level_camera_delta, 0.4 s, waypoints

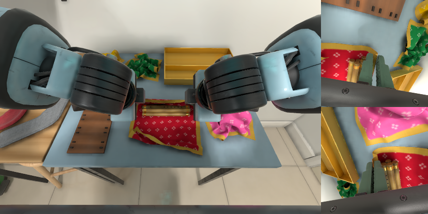R 102 317 249, -1 84 54, -1 54 -84, 2. L -81 315 251, 1 84 55, -1 -55 84, 8. Base. Head 0 54. Camera 368, 0 81 58, 100 0 0

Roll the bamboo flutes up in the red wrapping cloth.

R501509484514500500502 L501510484515500500496
